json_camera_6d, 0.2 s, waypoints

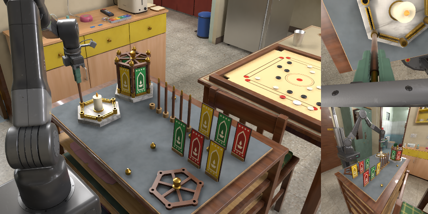R -357 -120 1367, 1 83 55, 54 46 -70, 11. Base. Camera 830, 0 -83 -55
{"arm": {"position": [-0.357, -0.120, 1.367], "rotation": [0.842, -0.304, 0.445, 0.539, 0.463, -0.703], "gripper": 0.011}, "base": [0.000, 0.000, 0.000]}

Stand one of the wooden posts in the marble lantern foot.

{"arm": {"position": [-0.356, -0.103, 1.379], "rotation": [0.842, -0.299, 0.448, 0.539, 0.464, -0.703], "gripper": 0.000}, "base": [0.000, 0.000, 0.000]}
